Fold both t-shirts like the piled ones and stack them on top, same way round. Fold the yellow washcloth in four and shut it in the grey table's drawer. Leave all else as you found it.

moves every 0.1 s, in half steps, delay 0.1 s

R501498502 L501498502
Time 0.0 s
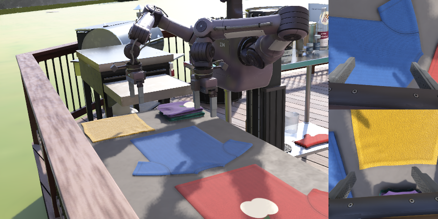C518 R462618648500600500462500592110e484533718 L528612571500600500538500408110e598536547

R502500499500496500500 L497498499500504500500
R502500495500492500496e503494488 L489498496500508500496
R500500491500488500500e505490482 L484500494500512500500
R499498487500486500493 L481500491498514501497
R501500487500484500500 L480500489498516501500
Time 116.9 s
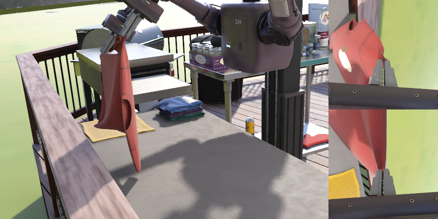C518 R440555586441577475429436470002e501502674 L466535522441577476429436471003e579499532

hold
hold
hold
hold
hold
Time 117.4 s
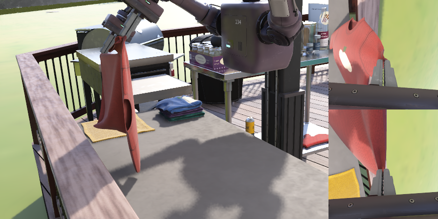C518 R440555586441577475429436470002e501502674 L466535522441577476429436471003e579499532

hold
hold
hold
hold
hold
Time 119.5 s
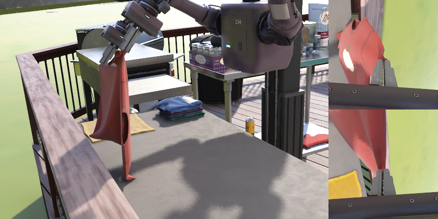C518 R440566585442578476428437471002e498507674 L466546522442578476428437470003e579504528

R526524515502500495500 L531522515502500495500
R528522514502500495500 L532522514501500493500
R530522513502500495500 L533524516503500492500e509502496
R532524514502500495500 L536524517504500494500
R534524518502500495500e498502505 L536524517504500494500
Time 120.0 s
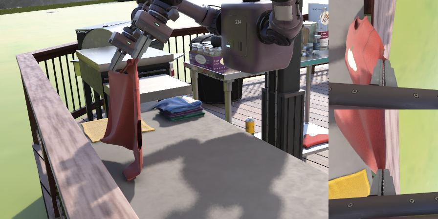C518 R447573588446581478425442469002e497509677 L475553526447582478424443469003e584505526

R534524518503500492500 L536526517503500492500
R533526516503500492500 L536528517501500493500
R533528516503500492500 L536530517501500493500
R533528516501500493500 L536530517503500492500
R533530516501500493500 L534528518503500492500
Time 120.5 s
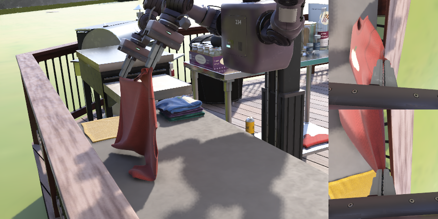C518 R456580592452585480421448468002e495510679 L485562530453586480421449467003e588508523

R533530516504500494500 L536530517503500492500e508504494
R533530516504500494500 L536530517503500492500e512498497
R533530516503500492500 L538530516503500492500e513494501
R534532518503500492500e500500500 L539532518503500492500e513500499
R536532517503500492500e505490498 L537532519503500492500
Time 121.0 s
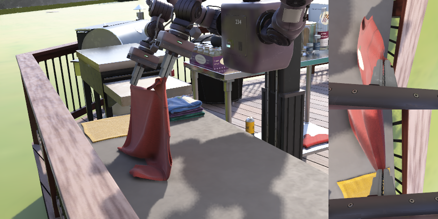C518 R465590596458589482418454466002e494512680 L495571534459590483417456466003e593509522

R536530517503500492500e501498497 L536532517503500492500
R533530516503500492500e497508497 L538532516503500492500
R533532516503500492500 L539532518503500492500
R536532517503500492500 L539532518503500492500
R536532517503500492500 L539532518504500489500
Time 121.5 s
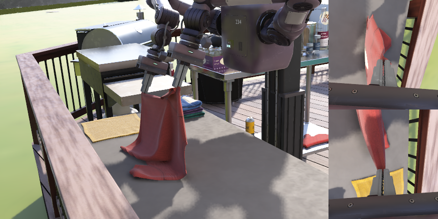C518 R475599600464592485415461465002e494513680 L505580538466593486414463465003e596512519

R533530516502500490500 L539532518504500489500
R533530516504500489500 L537532519504500489500
R536532517504500489500 L537532519504500489500
R536532517505500491500 L538532516504500489500
R533530516505500491500 L538530516505500491500
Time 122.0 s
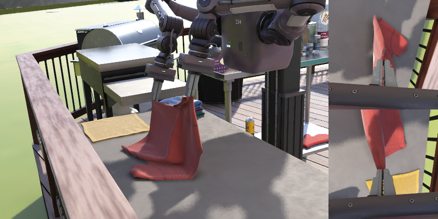C518 R484608604472595489412470464002e492517680 L515590542475596489411473463003e598516517

R533530516502500490500 L539530518505500491500e504506498
R535530515502500490500 L536530517502500490500
R533530516505500491500e497512493 L536528517502500490500
R531530515505500491500e497512493 L536528517504500489500
R532530514502500490500e496516495 L536528517505500491500
